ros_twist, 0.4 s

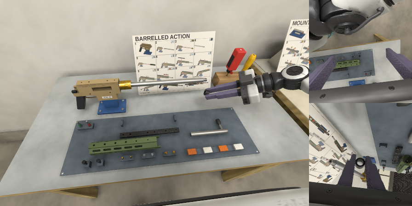R 507 -282 932, 34 75 -57, -93 35 -10, 23. L 166 256 1210, 0 0 -100, 0 100 0, 128. Base. Head -6 51. Camera 146 -8 1345, 63 -7 -78, -10 -99 0

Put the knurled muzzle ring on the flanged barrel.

right_twist: {linear: {x: 0.107, y: -0.098, z: 0.030}, angular: {x: -0.56, y: -1.19, z: 0.56}}
right_gripper: {position: 0.000}
left_twist: {linear: {x: 0.000, y: 0.000, z: 0.000}, angular: {x: 0.00, y: 0.00, z: 0.00}}
left_gripper: {position: 0.128}
cmd_vel: {linear: {x: 0.000, y: 0.000}, angular: {z: 0.000}}
head: {pan: 0.00, tilt: 0.00}
